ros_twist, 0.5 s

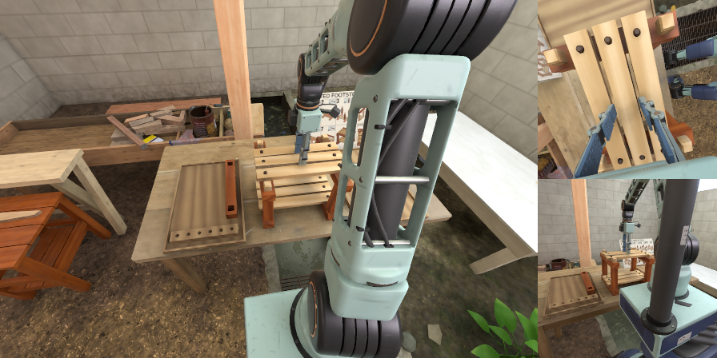R 507 -64 982, -1 -1 -100, -100 1 1, 50. Base. Camera -3 124 1457, 65 -10 -75, -15 -99 0

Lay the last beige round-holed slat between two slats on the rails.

twist: {linear: {x: 0.000, y: 0.078, z: 0.026}, angular: {x: 0.00, y: 0.00, z: 0.00}}
gripper: {position: 0.016}
cmd_vel: {linear: {x: 0.000, y: 0.000}, angular: {z: 0.000}}
